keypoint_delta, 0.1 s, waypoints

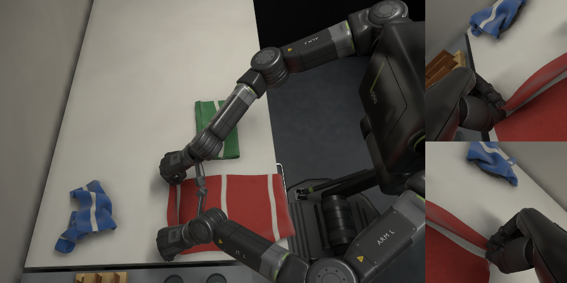R -164 1011 514, -5 100 1, -100 -5 -1, 0, tips 17 37 124, 23 51 126, 3 46 125, -13 47 121, -28 49 110. L -154 1013 311, -5 100 0, 100 5 2, 1, tips 15 -36 125, 22 -52 126, 3 -51 125, -12 -47 122, -27 -49 109. Base. Camera 1833, -3 84 55, 100 4 0

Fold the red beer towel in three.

R471495506460498500460491499t503536482i495477489m502493496r500501501l500500500 L470494502456497498465492498t505463481i497522490m502511495r500499500l500500500
